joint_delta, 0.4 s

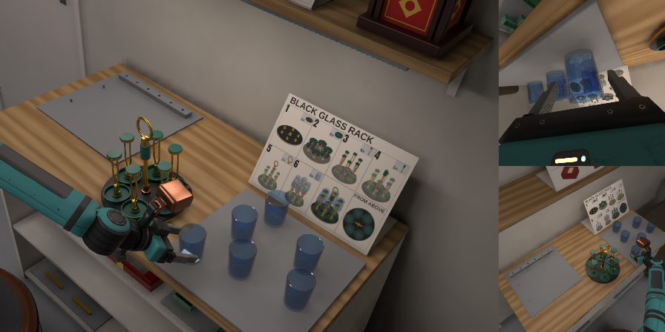R joints 77 0 118 72 35 -94, 332 -651 68, 67 -50 -55, 60 80 0, 92. Base. Camera -449 -1083 1064, 73 27 -63, 43 -90 11

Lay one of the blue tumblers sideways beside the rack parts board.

R483529500545478455500 B500500500
